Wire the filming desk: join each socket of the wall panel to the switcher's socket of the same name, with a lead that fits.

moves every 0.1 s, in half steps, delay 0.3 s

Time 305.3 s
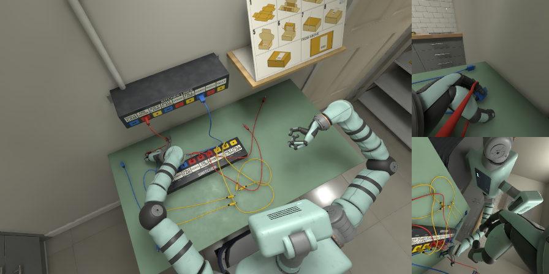C563 R574684342416550522475500403013t514521591i514558592m505536562e663695315 L426743357474574562591496542039t513487604i517446603m503424606e449683271

Lt501483497i501503500m500508500
Lt501489498m500507500
Lt500496500i500500501
L500498497t499502501
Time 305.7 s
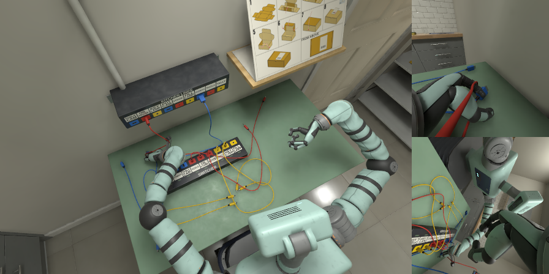C563 R574684342416550522475500403013t514521591i514558592m505536562e663695315 L425743357474574562591496542028t513479603i517449603m503427605e449684271

Lt499504502
Lm500503500
Lt500503501
L500498494499500504500t500505501i501493502m501502500
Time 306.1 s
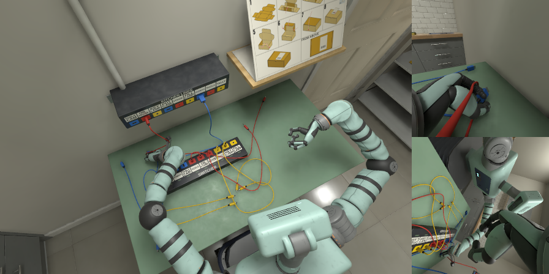C563 R574684342416550522475500403013t514521591i514557592m505536562e663695315 L425743357474574562591496542019t514473603i517451603m503431605e449684271

L502496491498500509500t500511501i501485502m501499500
L505484488495498506500t500516501i501479502m501497500
L509472486490498499500i500479501
L510466488481498495500i499480500
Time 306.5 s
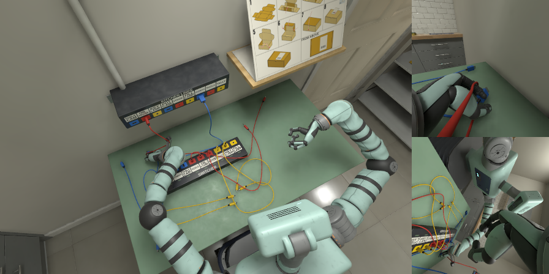C563 R574684342416550522475500403013t514521591i514558592m505536562e663695315 L425743356472574562591499542024t513477604i517450604m503431605e449683271

L512462489472498492500i499483499
L515462489468498491500i498485498m502507499
L516464490469498490500i498487498m503509499
L512470492477500494500t500499500i498495500m503502500
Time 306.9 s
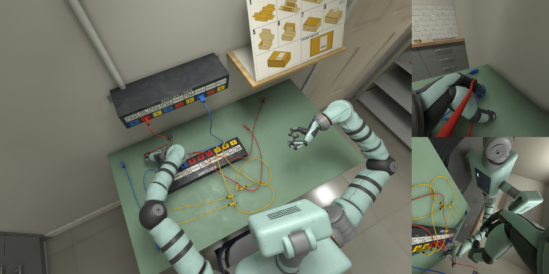C563 R574684342416550522475500403013t514521591i514557592m505536562e663695315 L427738354473581553590502543051t513491605i519433605m501423606e452678272

L508478494484500494500t500493500i498506501m503502500
Lt500485498i498513500m503504500
L500494497497500500500t501478496i498518498m503508499
Lt501482496i498514498m502510499
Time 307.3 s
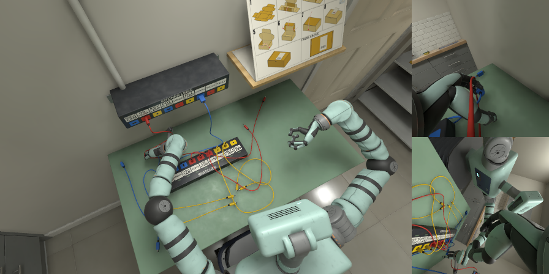C563 R574684342416550522475500403013t514521591i514557592m505536562e663695315 L431731352478591535590505543055t513492605i520426605m501422605e457674274

Lt501492498i499507499
Lt500500501i499501501m501507500
Lt499504502
L497498495t499505502i500497502
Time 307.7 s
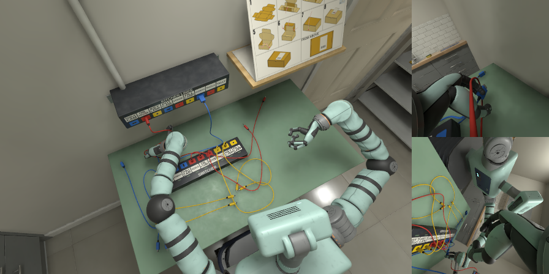C563 R574684342416550522475500403013t514521591i514558592m505536562e663695315 L431731352478592532590506543020t514471601i518447603m503429605e458674275

Li500497501m501505500
hold
L498498496t500502501
Li500496501
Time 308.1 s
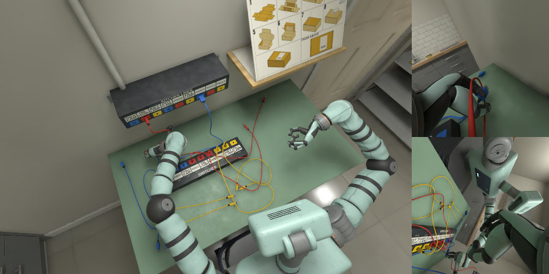C563 R574684342416550522475500403013t514521591i514558592m505536562e663695315 L431731352478592533590506543023t513475603i518448604m503430605e457674275

Lt500502500
Lt500501500
hold
hold
